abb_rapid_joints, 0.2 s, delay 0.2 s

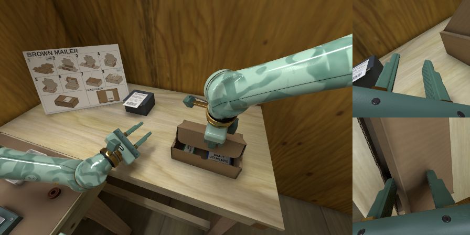R joints 130 7 -121 106 118 -70 26, 459 -10 134, 29 -2 -96, 96 -7 29, 48. L joints 60 74 -101 134 -42 -64 97, 456 233 99, 94 -33 -3, -28 -73 -63, 36. Torso joints 317. Base. Head 16 42. Camera 154 23 479, 71 20 -67, 28 -96 0
T_ROB_R: MoveAbsJ [130.1,7.0,-121.0,106.5,117.7,-70.0,26.1], vmax, fine, tool0;
T_ROB_R: g_MoveTo 47.7;
T_ROB_L: MoveAbsJ [60.1,74.2,-101.1,133.9,-42.4,-63.6,97.1], vmax, fine, tool0;
T_ROB_L: g_MoveTo 36.1;
Set_torso [317.0];
Set_base [0.0,0.0,0.0];
Set_head [16.1,42.4];

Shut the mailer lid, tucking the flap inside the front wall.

T_ROB_R: MoveAbsJ [133.5,-0.3,-127.5,116.1,96.8,-65.0,49.0], vmax, fine, tool0;
T_ROB_R: g_MoveTo 46.7;
T_ROB_L: MoveAbsJ [63.1,83.2,-102.0,128.3,-59.1,-49.8,93.4], vmax, fine, tool0;
Set_torso [316.1];
Set_base [0.0,-0.1,0.0];
